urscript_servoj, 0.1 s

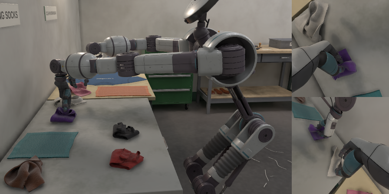R joints 113 69 -84 91 94 -52 -11, 795 -439 931, 0 0 -100, 86 50 0, 49, tips 21 23 153, 30 93 154, 6 93 154. L joints 114 -23 -93 14 83 -88 -51, 854 -170 853, -2 70 -72, -2 72 70, 7, tips 22 -43 153, 30 -70 154, 6 -71 153. Torso joints 392. Base. Camera 586 1332 1394, -12 -95 -30, -99 12 1
servoj([1.9638, 1.2067, -1.4715, 1.5875, 1.6392, -0.9057, -0.1886]) # right
rq_move(149) # right
set_thumb([0.021, 0.023, 0.153]) # right
set_index([0.030, 0.093, 0.154]) # right
set_middle([0.006, 0.093, 0.154]) # right
servoj([1.9857, -0.3942, -1.6276, 0.2465, 1.4572, -1.5405, -0.8861]) # left
rq_move(240) # left
set_thumb([0.022, -0.043, 0.153]) # left
set_index([0.030, -0.070, 0.154]) # left
set_middle([0.006, -0.071, 0.153]) # left
set_torso([0.392])
set_base([0.000, 0.000, 0.0000])

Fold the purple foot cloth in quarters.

set_thumb([0.021, 0.024, 0.153]) # right
servoj([1.9836, -0.3858, -1.6236, 0.2592, 1.4593, -1.5356, -0.8732]) # left
rq_move(255) # left
set_thumb([0.023, -0.057, 0.149]) # left
set_index([0.030, -0.063, 0.151]) # left
set_middle([0.006, -0.069, 0.152]) # left
set_base([0.000, 0.000, 0.0002])
